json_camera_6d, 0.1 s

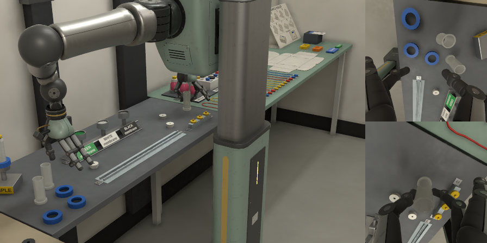R 23 -106 2190, 3 93 37, 100 1 -9, 27, tips 0 -27 145, 23 96 135, 0 18 146, -23 96 134. L -380 121 1490, 1 93 37, -84 -19 50, 66, tips 0 42 141, 23 -103 129, 0 -41 142, -23 -102 130. Base. Camera 806, -1 -93 -38
{"right": {"position": [0.023, -0.106, 2.190], "rotation": [0.088, -0.373, 0.924, 0.996, 0.006, -0.093], "gripper": 0.027, "thumb": [0.000, -0.027, 0.145], "index": [0.023, 0.096, 0.135], "middle": [0.000, 0.018, 0.146], "ring": [-0.023, 0.096, 0.134]}, "left": {"position": [-0.380, 0.121, 1.490], "rotation": [-0.541, 0.319, -0.779, -0.841, -0.195, 0.505], "gripper": 0.066, "thumb": [0.000, 0.042, 0.141], "index": [0.023, -0.103, 0.129], "middle": [0.000, -0.041, 0.142], "ring": [-0.023, -0.102, 0.130]}, "base": [0.000, 0.000, 0.000]}

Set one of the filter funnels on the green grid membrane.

{"right": {"position": [-0.005, -0.115, 2.156], "rotation": [0.123, -0.371, 0.920, 0.992, 0.019, -0.125], "gripper": 0.012, "thumb": [0.000, -0.011, 0.139], "index": [0.023, 0.089, 0.140], "middle": [0.000, -0.007, 0.135], "ring": [-0.023, 0.089, 0.139]}, "left": {"position": [-0.381, 0.122, 1.490], "rotation": [-0.541, 0.320, -0.778, -0.841, -0.195, 0.505], "gripper": 0.066, "thumb": [0.000, 0.043, 0.141], "index": [0.023, -0.102, 0.129], "middle": [0.000, -0.041, 0.142], "ring": [-0.023, -0.104, 0.128]}, "base": [0.000, 0.000, 0.000]}
